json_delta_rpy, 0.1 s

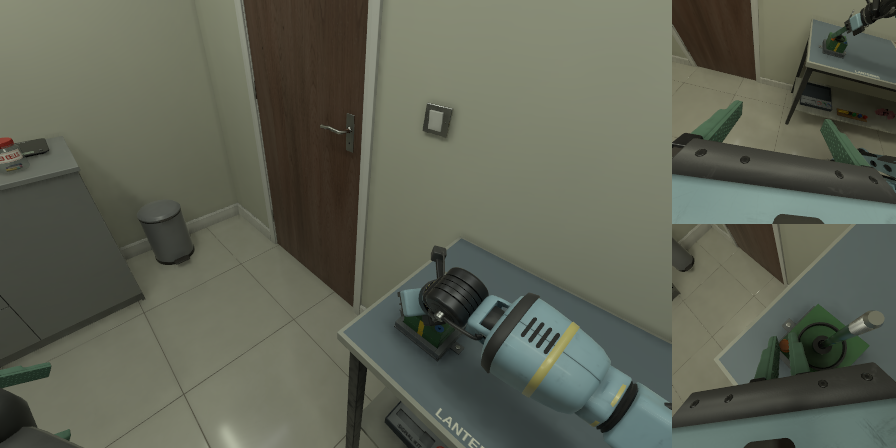R 620 3 90, 56 26 -79, 43 -90 1, 14. L 200 447 200, 76 -37 -53, -45 -89 -4, 110. Base. Camera 132 27 629, 77 25 -58, 31 -95 0

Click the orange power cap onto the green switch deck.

{"right": {"position": {"x": -0.2, "y": 0.0, "z": 0.7}, "grip": 0.07}}
